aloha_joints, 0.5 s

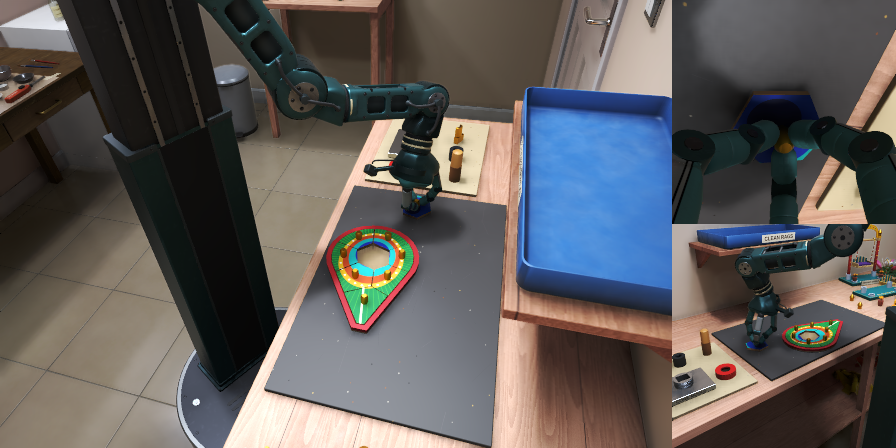R joints -65 20 60 -16 -100 -41, 247 350 39, -9 24 -97, -25 93 25, 9, tips 0 -13 151, 11 6 151, -11 6 152. Torso joints 836. Base. Camera 763 -339 723, -57 49 -66, 69 72 -6
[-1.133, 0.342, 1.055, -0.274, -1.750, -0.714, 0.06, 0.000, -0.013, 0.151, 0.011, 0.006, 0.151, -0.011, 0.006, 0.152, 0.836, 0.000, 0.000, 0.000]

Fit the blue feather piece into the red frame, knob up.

[-1.124, 0.237, 1.364, -0.256, -1.934, -0.619, 0.00, 0.000, -0.002, 0.146, -0.004, -0.002, 0.142, 0.004, -0.002, 0.142, 0.836, 0.000, 0.000, 0.000]
